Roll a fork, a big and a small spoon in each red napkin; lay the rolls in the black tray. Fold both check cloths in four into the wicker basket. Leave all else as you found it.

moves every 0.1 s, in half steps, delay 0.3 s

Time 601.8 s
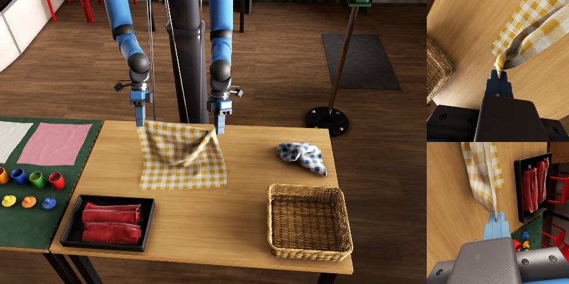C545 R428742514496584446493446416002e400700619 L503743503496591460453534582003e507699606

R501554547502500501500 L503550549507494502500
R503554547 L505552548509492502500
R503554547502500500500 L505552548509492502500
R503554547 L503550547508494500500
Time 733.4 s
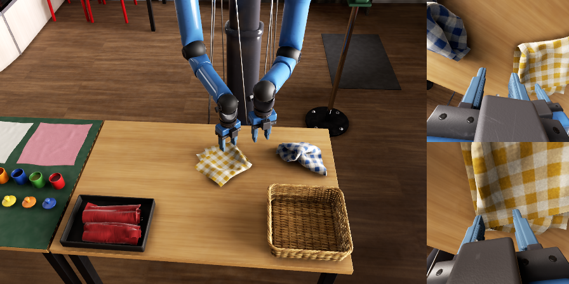C545 R511784523500600500420500440049e477711595 L543759510500600500404500472041e575712583

R500498500
R500498500
R502504501500500500493
R505504505
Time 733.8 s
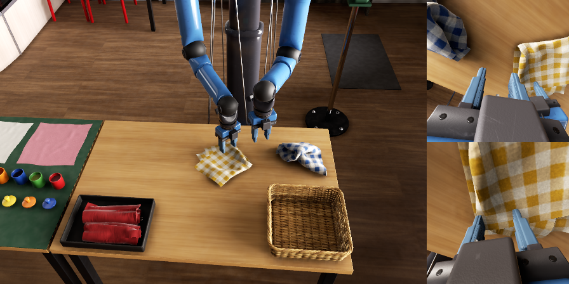C545 R511786523500600500420500440049e478711594 L543759510500600500404500472041e575712583

R505500505500500500490
R505502505500500500490
R505504505500500500490
R505506505
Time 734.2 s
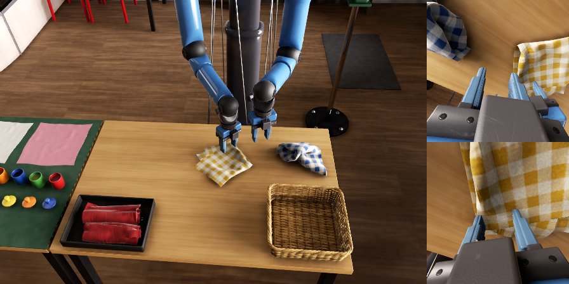C545 R512786524500600500420500440041e478711594 L543759510500600500404500472041e575712583

R506506507500500500492
R506506507
R506506507502500500492
R506506507
